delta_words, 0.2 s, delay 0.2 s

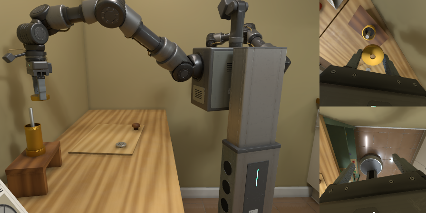R 363 202 1675, 0 100 0, 96 0 28, 110. L -427 155 812, 0 100 1, -64 -1 77, 60. Base. Camera 1283, 0 23 97, 100 0 0

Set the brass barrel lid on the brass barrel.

R left 1 L left 16 down 11 near 45 ccw 4 close 10 B500500500
